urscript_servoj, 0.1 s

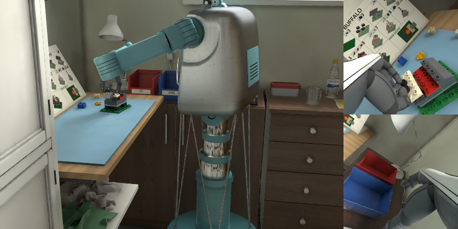R joints -9 59 65 131 81 -109 13, 300 -468 284, 0 0 -100, 100 0 0, 96, tips 15 -12 123, 21 106 124, 4 106 125. L joints 68 47 -80 129 31 -91 86, 443 168 91, 1 0 -100, -99 -12 -1, 3, tips 18 -34 106, 18 -60 107, 6 -44 74. Torso joints 333. Base. Camera -590 1696 557, 41 -86 -29, -90 -43 0
servoj([-0.1600, 1.0328, 1.1413, 2.2812, 1.4219, -1.8942, 0.2198]) # right
rq_move(0) # right
set_thumb([0.015, -0.012, 0.123]) # right
set_index([0.021, 0.106, 0.124]) # right
set_middle([0.004, 0.106, 0.125]) # right
servoj([1.1864, 0.8138, -1.4013, 2.2491, 0.5376, -1.5821, 1.4979]) # left
rq_move(246) # left
set_thumb([0.018, -0.034, 0.106]) # left
set_index([0.018, -0.060, 0.107]) # left
set_middle([0.006, -0.044, 0.074]) # left
set_torso([0.333])
set_base([0.000, 0.000, 0.0000])

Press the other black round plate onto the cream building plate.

servoj([-0.1591, 1.0333, 1.1435, 2.2810, 1.4236, -1.8959, 0.2200]) # right
servoj([1.2066, 0.8071, -1.3812, 2.2580, 0.5779, -1.6117, 1.4870]) # left
rq_move(242) # left
set_thumb([0.017, -0.033, 0.108]) # left
set_index([0.017, -0.062, 0.110]) # left
set_base([0.000, 0.000, 0.0001])
